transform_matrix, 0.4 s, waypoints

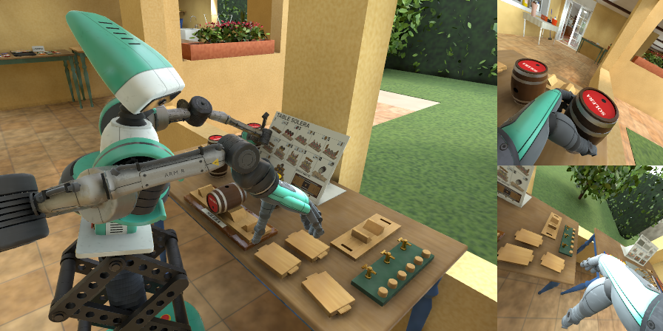R 323 -402 306, 0 0 -100, 100 0 0, 96, tips 15 -12 123, 21 106 124, 4 106 125, -13 107 122, -28 104 102. L 632 572 112, 53 70 -48, 80 -60 0, 88, tips 15 4 125, 20 -99 125, 3 -99 125, -13 -96 122, -28 -96 107. Base. Camera 70 -865 712, 32 84 -44, 94 -34 2
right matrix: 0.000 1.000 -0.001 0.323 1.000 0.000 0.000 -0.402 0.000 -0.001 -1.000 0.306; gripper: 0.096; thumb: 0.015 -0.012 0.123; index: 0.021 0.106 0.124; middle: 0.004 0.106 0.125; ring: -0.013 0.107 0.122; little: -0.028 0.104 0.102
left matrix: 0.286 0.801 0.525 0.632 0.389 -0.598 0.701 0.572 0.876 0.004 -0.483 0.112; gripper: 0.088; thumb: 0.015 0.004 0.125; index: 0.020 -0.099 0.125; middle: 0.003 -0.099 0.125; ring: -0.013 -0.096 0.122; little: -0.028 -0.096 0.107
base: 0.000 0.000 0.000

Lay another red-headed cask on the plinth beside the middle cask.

right matrix: 0.001 1.000 0.000 0.322 1.000 -0.001 0.001 -0.403 0.001 0.000 -1.000 0.306
left matrix: -0.014 0.898 0.439 0.555 0.604 -0.342 0.719 0.495 0.797 0.276 -0.538 0.212; gripper: 0.072; thumb: 0.017 -0.043 0.122; index: 0.020 -0.073 0.127; middle: 0.005 -0.086 0.125; ring: -0.012 -0.089 0.123; little: -0.028 -0.095 0.107
